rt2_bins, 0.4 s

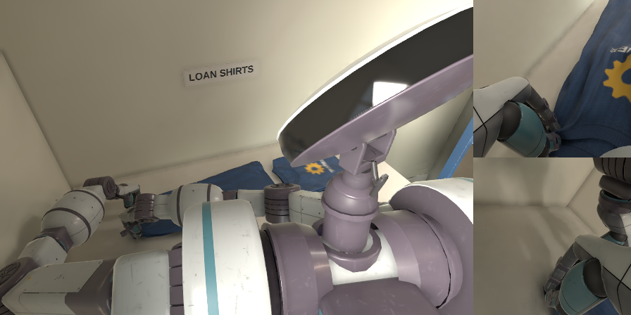R 551 503 27, 1 0 -100, 75 66 1, 0, tips 20 52 151, 29 66 153, 6 69 153. L 699 532 24, -1 0 -100, -95 32 1, 0, tips 23 -50 151, 30 -70 154, 6 -70 153. Base. Camera -197 195 959, 78 -10 -62, -13 -99 -1

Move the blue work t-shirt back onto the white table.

0 125 126 128 128 128 128 222 128 122 129 129 134 129 128 131 128 132 128 128 128 128 128 214 128 135 129 127 121 129 128 125 129 128 128 128
